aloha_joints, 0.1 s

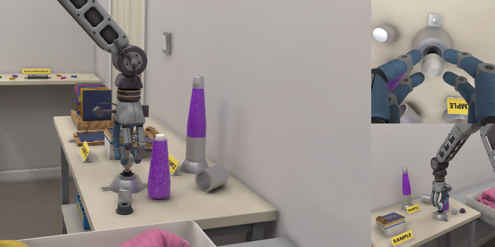R joints -1 24 114 1 43 -96, 782 9 85, 0 1 -100, -11 99 1, 28, tips 19 -22 146, 18 22 146, -18 22 147, -18 -21 146. Torso joints 386. Camera 521 -1115 439, 34 91 -22, 94 -34 4
[-0.015, 0.418, 1.983, 0.009, 0.744, -1.678, 0.22, 0.019, -0.022, 0.146, 0.018, 0.022, 0.146, -0.018, 0.022, 0.147, -0.018, -0.021, 0.146, 0.386]

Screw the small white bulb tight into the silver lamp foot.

[-0.019, 0.419, 1.982, -0.003, 0.745, -1.655, 0.19, 0.018, -0.019, 0.146, 0.018, 0.019, 0.146, -0.018, 0.018, 0.147, -0.018, -0.018, 0.146, 0.386]
